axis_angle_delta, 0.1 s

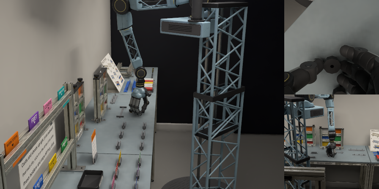R 472 105 805, 0 -1 -100, 3 100 -1, 27, tips 0 -26 175, 30 23 177, 0 25 178, -30 22 177. Base. Camera -1246 1717 1621, 70 -66 -28, -69 -73 1

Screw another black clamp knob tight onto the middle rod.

position: 0.0 0.0 0.2; gripper: 1.2; thumb: 0.0 0.8 -0.2; index: 0.0 -0.4 -0.1; middle: 0.0 -0.7 -0.2; ring: 0.0 -0.4 -0.1
base: 0.0 0.0 0.0
